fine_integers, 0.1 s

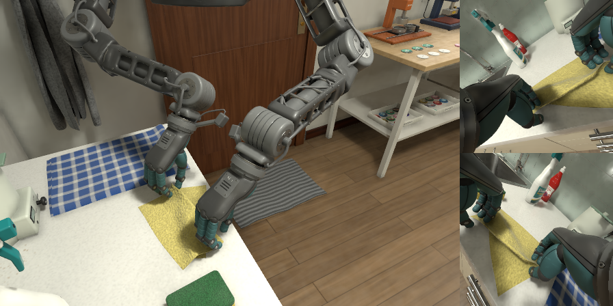R 516 106 932, 3 -2 -100, 91 -40 3, 13, tips 15 31 124, 21 61 125, 4 59 125, -13 61 121. L 594 244 926, 6 -3 -100, -85 52 -7, 18, tips 14 -31 124, 21 -65 125, 4 -65 125, -13 -65 121. Base. Camera 937 403 1407, -75 -27 -61, -31 95 -4
51559,10629,93226,26057,16993,259,1342,1534,3149,12408,2083,6072,12523,381,5911,12530,-1271,6064,12142,59444,24386,92600,-15219,27003,-870,1839,1390,-3123,12428,2087,-6451,12534,366,-6473,12493,-1252,-6497,12149,0,0,0

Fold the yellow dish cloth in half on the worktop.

51551,10587,93229,26056,16994,256,721,1534,3449,12408,2083,5672,12523,381,5411,12530,-1271,5564,12142,59775,24076,92300,-15189,26994,-920,1638,1330,-3327,12397,2090,-6471,12514,369,-6484,12493,-1253,-6567,12148,-4,8,0
